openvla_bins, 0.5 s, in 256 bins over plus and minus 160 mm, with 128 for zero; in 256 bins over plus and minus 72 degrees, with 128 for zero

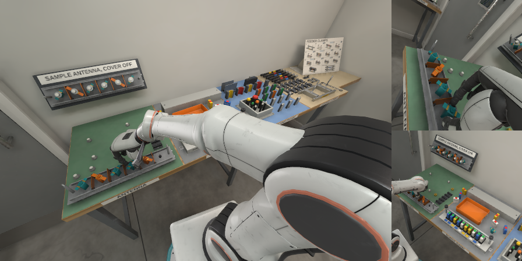R -283 139 638, -10 67 73, -97 -24 9, 13, tips 30 42 177, 30 94 180, 8 57 91, -14 54 84, -30 53 77. Base. Camera 611, 0 -70 -71

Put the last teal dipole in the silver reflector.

154 82 127 129 133 133 24 128 128 128 128 128 127 128 128 128 128 128 128 128 128 128 128 128 128
